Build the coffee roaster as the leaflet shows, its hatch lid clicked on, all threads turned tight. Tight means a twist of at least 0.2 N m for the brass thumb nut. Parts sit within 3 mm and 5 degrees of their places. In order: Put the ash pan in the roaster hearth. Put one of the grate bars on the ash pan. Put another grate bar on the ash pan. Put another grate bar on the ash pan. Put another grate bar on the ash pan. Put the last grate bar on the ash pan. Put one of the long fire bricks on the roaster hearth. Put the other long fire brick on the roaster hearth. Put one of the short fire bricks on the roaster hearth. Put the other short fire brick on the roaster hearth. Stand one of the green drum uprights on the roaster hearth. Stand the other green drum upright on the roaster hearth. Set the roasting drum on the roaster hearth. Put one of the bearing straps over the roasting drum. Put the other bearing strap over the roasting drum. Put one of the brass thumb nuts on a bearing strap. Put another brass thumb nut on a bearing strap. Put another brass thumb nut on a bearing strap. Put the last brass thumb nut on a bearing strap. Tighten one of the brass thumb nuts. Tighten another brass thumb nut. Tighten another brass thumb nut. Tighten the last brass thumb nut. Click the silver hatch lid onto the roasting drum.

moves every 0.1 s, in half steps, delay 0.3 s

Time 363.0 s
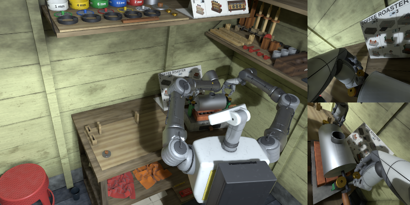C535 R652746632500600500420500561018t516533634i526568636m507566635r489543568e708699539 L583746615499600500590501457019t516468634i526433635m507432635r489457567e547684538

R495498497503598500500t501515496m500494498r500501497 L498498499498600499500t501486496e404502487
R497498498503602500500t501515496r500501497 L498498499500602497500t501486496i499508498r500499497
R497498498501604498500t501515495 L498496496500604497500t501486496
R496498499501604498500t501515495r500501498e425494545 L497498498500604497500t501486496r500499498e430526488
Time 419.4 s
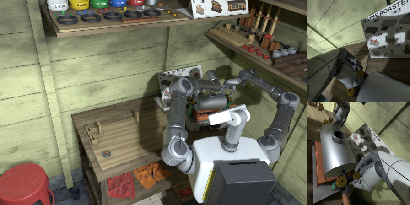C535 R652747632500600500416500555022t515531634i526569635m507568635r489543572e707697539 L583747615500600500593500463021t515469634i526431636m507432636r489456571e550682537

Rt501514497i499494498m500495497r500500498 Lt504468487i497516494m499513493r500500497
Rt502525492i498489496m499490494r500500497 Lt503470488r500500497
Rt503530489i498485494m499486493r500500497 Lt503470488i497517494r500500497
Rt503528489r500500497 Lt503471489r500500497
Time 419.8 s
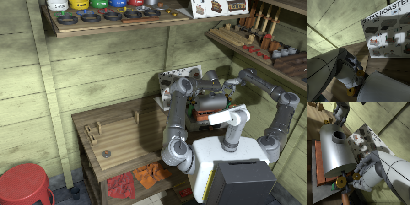C535 R652747632500600500416500555021t515529634i526567636m507566636r489543572e707697539 L583747615500600500593500463017t516467634i526433636m507434634r489456569e550682537

Rt502528489i497484494m500486494r500500497 Lt503471489r500499497
R497496498500506500500t502528489r500500497 L498496496500506500500t503471489i497518494r500499497
R498496496500526500500t502528490r500501497 L498496496500528500500t503470488r500499497
R498496496500544500500t502524492i497487496m500489495r500501497 L498496496501546498500t503471489m499512495r500499497
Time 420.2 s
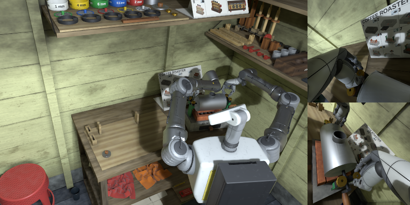C535 R652747632500600500416500555016t516533633i526566635m506564634r489544567e707697538 L583747615500600500593500463017t516467634i526433636m507434634r489456565e549682537

R498496496501550498500t502525491i497486495m499488495r500501497 L496496495501554498500t503471488e443482497
R498496496501552498500t502528489i497484494m499487494r500501497 L495498497500556500500t502471489m500512495r500499498
R498496496500552500500t502529489r500501497 L497498498500556500500t502471488
R498498496500552500500t502529489r500501498 L498496496500556497500t502471488r500499499
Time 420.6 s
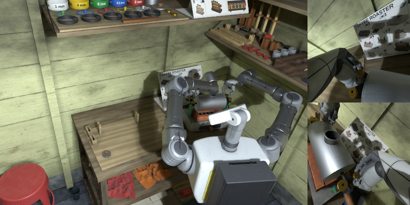C535 R652747632500600500434500575017t516532634i526567635m507564635r489545563e710693536 L583747615500600500579500438016t516466634i526434636m505434635r489455562e540678536

R497496498501552498500t502529489r500501499 L497496498500556497500t502471488e446498494
R495496497501552498500t502529489 L497496498501556498500t502472488m500513494
R496496495502552501500t502529489 L498496496500556500500t502472488
R497496498502546501500t502529489 L497496498500550500500t502472489i496518493
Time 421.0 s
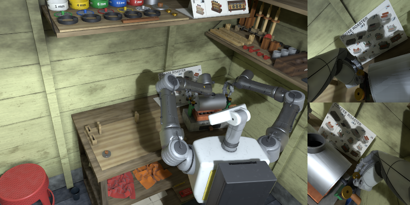C535 R653747632500600500468501595016t516533634i526566635m506563635r489546561e711690534 L583747615499600500546500411016t516466634i526434636m506434635r489453560e527676534

R497496498501526498500t502529489 L497496498501528498500t502472489
Rt501529489i497483494m500494498 L498498496500510497500t502472489
R497496498500502500500t501529489m500495498 Lt501472489
R497496498500502500500t501529489 Lt501472489
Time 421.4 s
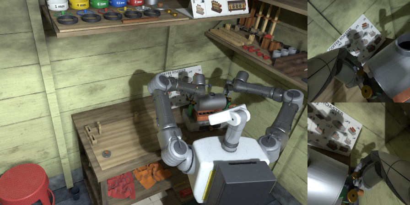C535 R653747632500600500497500600014t516533634i526567635m506559633r489546561e709690535 L583747615499600500516501401016t516466633i526433636m506435635r489453560e518677533

Rt501528489i496482493 Lt501472489
Rt501528489 Lt501472489m500512495
Rt501528489 Lt501472489
Rt501528489 Lt501472489
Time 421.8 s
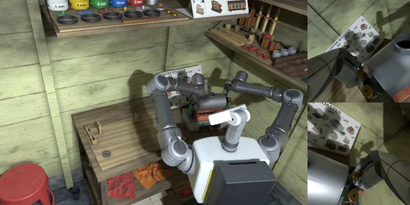C535 R653747632500600501498499600013t516534634i527567636m506559633r489546561e709690535 L583747615500600500515500401016t516466633i526433636m506434635r489453560e518677533

Rt501528489 L498496496t501472489
Rt501528489 Lt501472489
Rt501528489m500496498 Lt500472489
Rt501528489 Lt500472489
Rt501528488 Lt500472489
Rt501528488i495481492 Lt500472489
R497498498500510500500t500528488 L498496496500512500500t500472489i497519492
R497498498498524499500t500527489e479494512 L498496496500526500500t500472489e485504497
R497496498498534499500t500528489 L498496496500532500500t500472489
R497496498500536500500t500528489m501496499 L497496498501534498500t499473489
R497496498500534500500t500528489 L500496497501536498500t499473489
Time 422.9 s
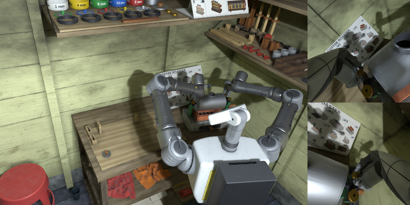C535 R653747632500600501503499600013t516534633i526568635m506559633r489546561e708689536 L583747615499600500510500400016t516466633i526433636m505435635r489453560e516677533

R497496498498534499500t500528489m500497499 L500496497500536500500t499472490
R497498498500526497500t500528489 L498496496498526499500t499472490
R494496498501512498500t500528489 Lt499472489
Rt500527489i497480492m500499500 Lt499472489i496520493
